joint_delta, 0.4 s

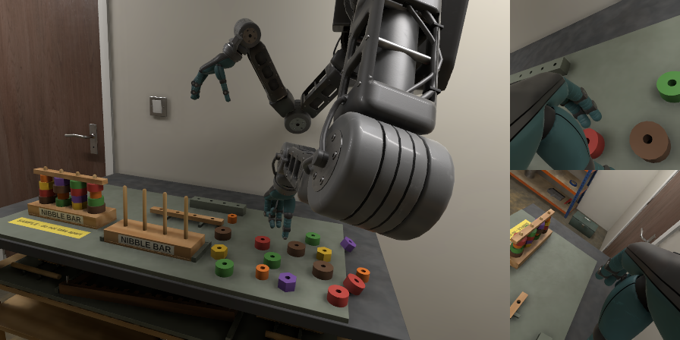R joints 33 24 -28 129 21 -112 39, 484 -147 403, 0 0 -100, 100 0 0, 96, tips 15 -12 123, 21 106 124, 4 106 125, -13 107 122. L joints 0 44 -69 127 6 -53 17, 192 34 81, -3 5 -100, -50 86 6, 58, tips 15 -10 125, 24 -83 126, 6 -83 125, -10 -40 66. Torso joints 730. Base. Camera 94 735 400, 24 -94 -23, -96 -26 7

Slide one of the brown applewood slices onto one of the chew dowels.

R499500500500500501500500 L466456472484443453510501i500500500m500500500r500500500 B500500500
